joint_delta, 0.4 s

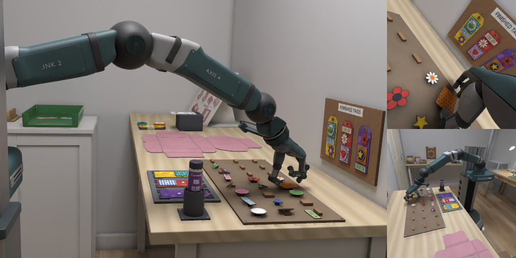R joints 76 66 52 25 0, 265 -743 14, 0 0 -100, 25 -97 0, 35, tips 15 12 111, 15 81 112, 6 44 74. Torso joints 595. Base. Camera -777 -280 343, 97 -19 -17, -18 -98 4

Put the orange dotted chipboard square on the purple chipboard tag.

R500511498490500500t500500500i500500500m500500499 B500500500
